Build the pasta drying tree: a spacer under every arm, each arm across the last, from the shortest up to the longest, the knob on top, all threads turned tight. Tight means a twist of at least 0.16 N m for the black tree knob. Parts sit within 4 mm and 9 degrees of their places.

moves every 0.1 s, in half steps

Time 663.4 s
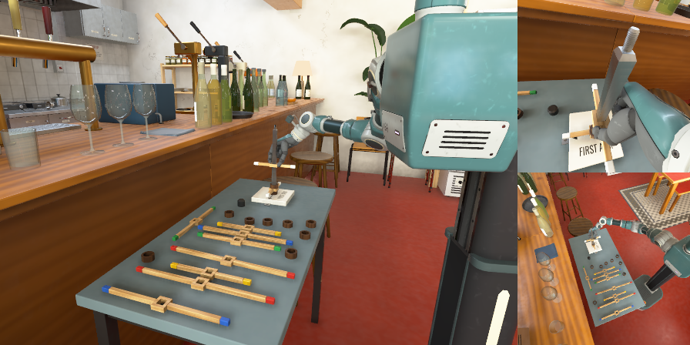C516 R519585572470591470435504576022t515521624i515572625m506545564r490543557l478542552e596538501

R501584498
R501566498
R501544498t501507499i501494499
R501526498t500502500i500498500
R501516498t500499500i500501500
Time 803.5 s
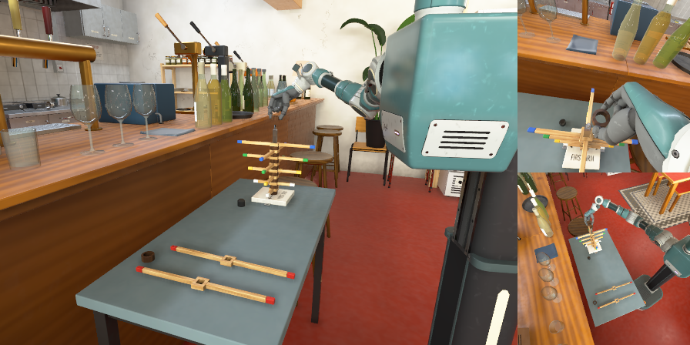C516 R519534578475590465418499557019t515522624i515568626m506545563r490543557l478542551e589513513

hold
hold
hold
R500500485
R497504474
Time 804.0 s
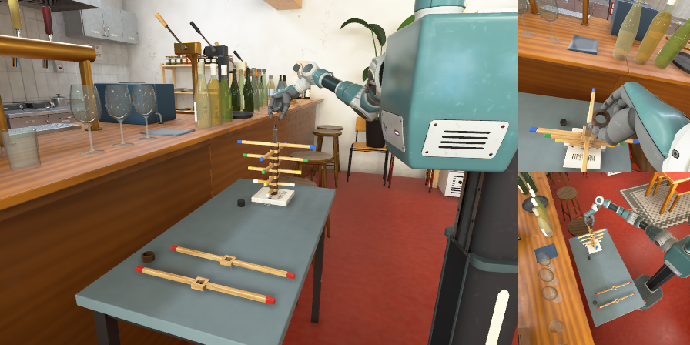C516 R519534577475590465418499557019t515522624i515567626m506545563r490542557l478542551e590514512

R498512469
R498520471
R499530480
R499536490
R501536496
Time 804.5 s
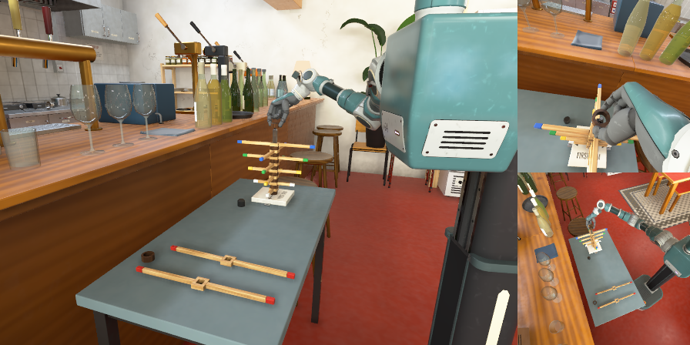C516 R518542572475591466418500557019t515522624i515567626m506545563r490542557l478542551e592521510

R501536498
R501544498
R501552498e503510495
R501546498e503508495
R503534497t500506499i501495499m500500501l500500501e499510496
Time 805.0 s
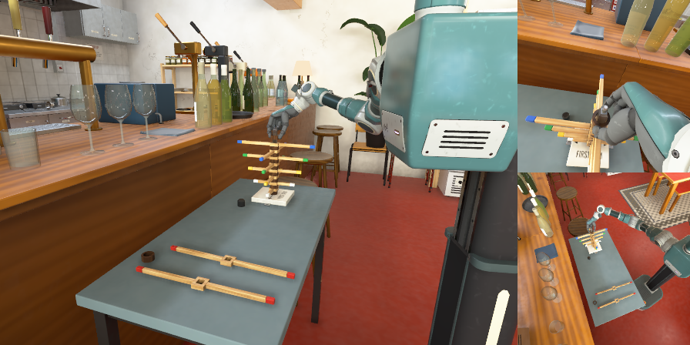C516 R518554572475591465418500557019t515522624i515567626m506545563r490542557l478542551e593524508

R501522496t500502500i500498500l500500501
R501516496t500499500i500501500m500500499l500500499
R501508496t500499500i500501500m500500499l500500499
Rt500498500i500502500
Rt500497500i500502500
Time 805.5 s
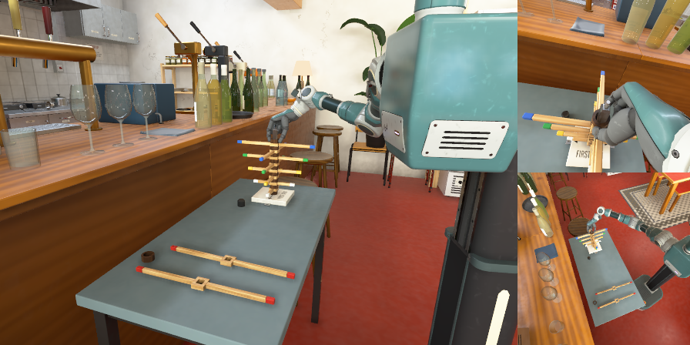C516 R518557572475591465418500557023t515520625i515570626m506545563r490542557l478542551e593526507

Rt500495500i500507500m500500502r500500501l501500501
Rt500497500m500499506r500500502l500500503
Rt500499500m500500506r500498506l501499504
R503496497m500500506l501498506
R508490506t500499500i500502500m500500505r500500504
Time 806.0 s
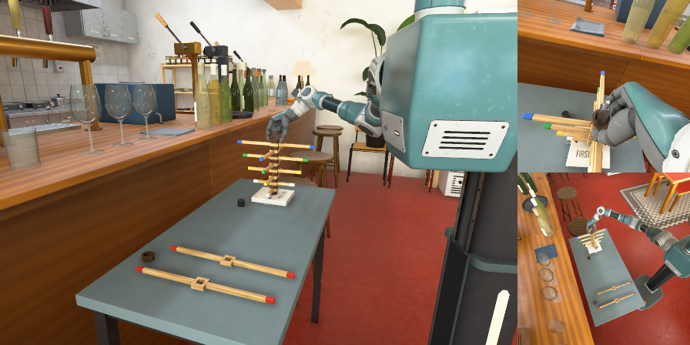C516 R518557572475591465418500557029t515516625i515577626m506544571r490540563l478540557e593526507

R516484514m500499504r500500502l501499503
R532474526r500500502
R548470532502498499500m500500501l500500501
R559472517502496499500r500500501l500500501
R562480491500494500500r500500501
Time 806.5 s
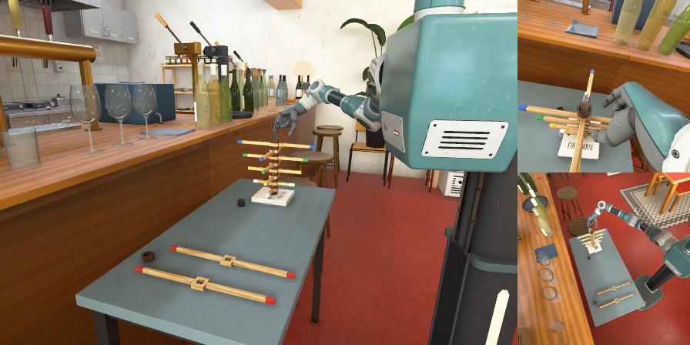C516 R529551578476591465417499556030t514515625i515578626m506544574r490540565l479539559e593522509

R559490459500492500500
R552496432500488500500
R532506406499486498500e553550458
R511516391499484498500e547552454
R488526381500482500500e537552453
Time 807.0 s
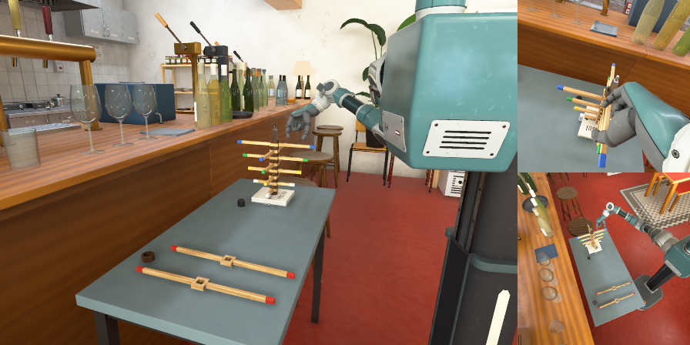C516 R538552557480591464411499546030t514515625i515578626m506544574r490540566l479539560e605534499

R469532380498480501500
R457538381498480501500
R450542385498480501500
R444544387498482501500
R441546390498482501500
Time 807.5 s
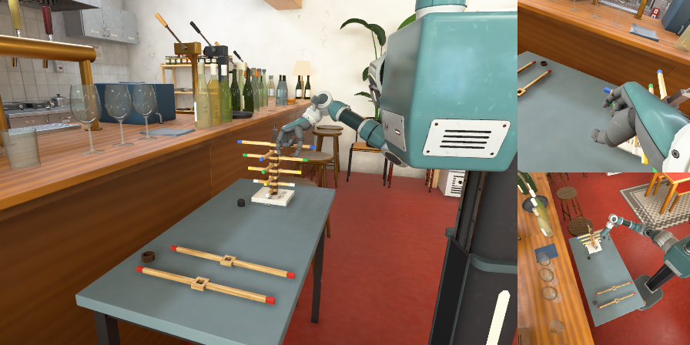C516 R526562528487591461405499531030t514515625i515578626m506544574r490540566l479539560e610546488

R439546392498482501500
R438548395498482501500
R438550397501484502500
R436548397501484502500
R436550397500484500500
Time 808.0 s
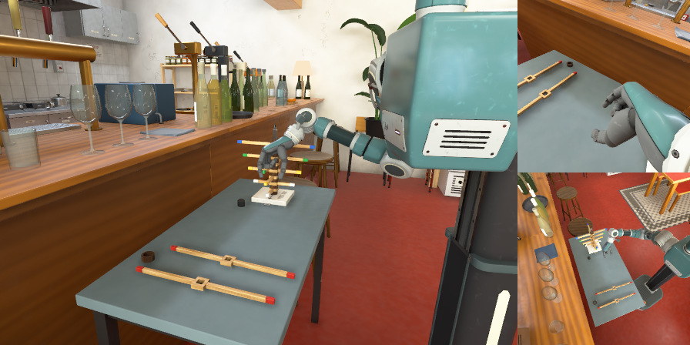C516 R509575501493591459401499515030t514515625i515578626m506544574r490540566l479539560e607554482

R437550399500484500500
R437552401499484502500
R437552401499484502500
R437554401500486500500
R437554401500486500500
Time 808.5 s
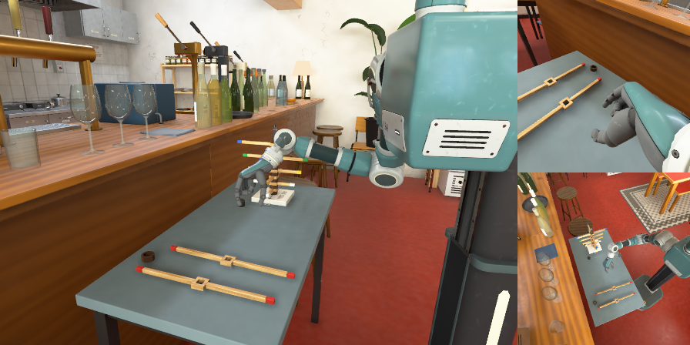C516 R492590475500591459400500500030t514515625i515578626m506544574r490540566l479539560e596560479

R440556402501486502500
R443558406501486502500
R454558415501488502500
R466554430501492502500
R481542453500496500500
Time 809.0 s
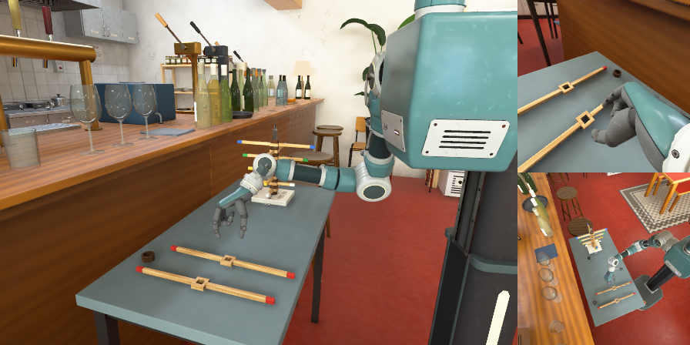C516 R479605453504591459401499489030t514515625i515578626m506544574r490540566l479539560e583568472

R493530473500498500500
R499514488
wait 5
R502498499
hold
hold
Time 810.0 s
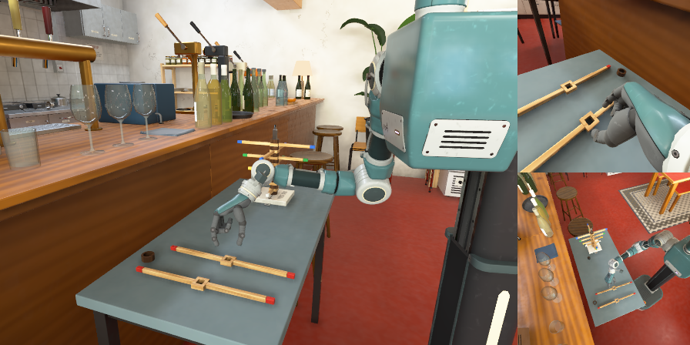C516 R478608451504591459401499489030t514515625i515578626m506544574r490540566l479539560e582569470

hold
R502508491
R503518482
R505530474
R503538474t500503500i500496500
R503536481t500505500i500494500
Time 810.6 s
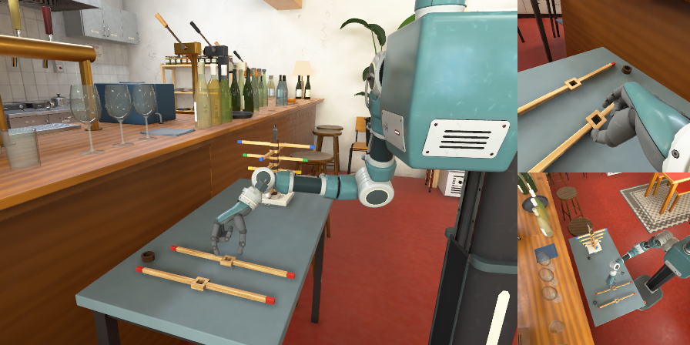C516 R479614447504591459401499488029t515516625i515577626m506544574r490540566l479539560e583571466

R502528491t500505500i500493500e500508485
R501516498t500505500i500493500
Rt500501499i500497499
Rt500507499i501492498m500500499r500500499l500500499
Rt500513498i502486497m500500497r500500497l500500497
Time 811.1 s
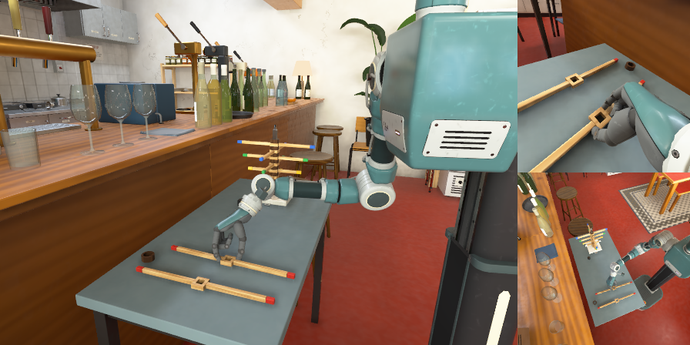C516 R479617446504591459401499488023t516519624i515571625m506544574r490540566l479539559e583572464

Rt500517497i502484496l501500497
Rm500500497r500500497
R501500498i502485496m500500497r500500497l501501498
R501488498m500500497l501501498
R502470499m500500497r500500497l500500498
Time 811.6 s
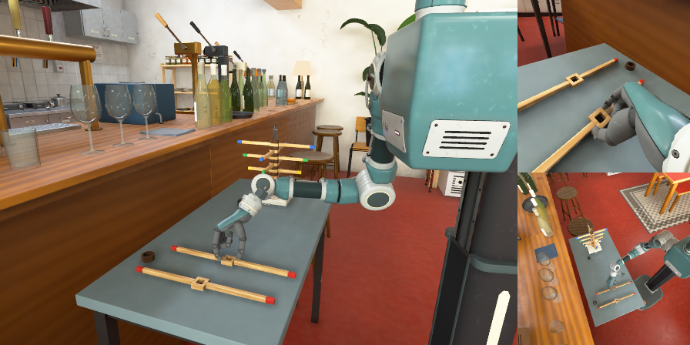C516 R479617446504591459401500488022t515520624i515570625m506544569r490540561l479540555e583572465

R507442509t500515497i501487497m500500497l500500498
R515420523500502500500t501510498i501492498m500500497r500501497l500500498
R528408548500508500500t501509499i501494499m500500497l500501498
R538408570500514500500i501492499m500501498e538472539
R544412585498516501500t501511498i501490498r500501499l500501499e544470538
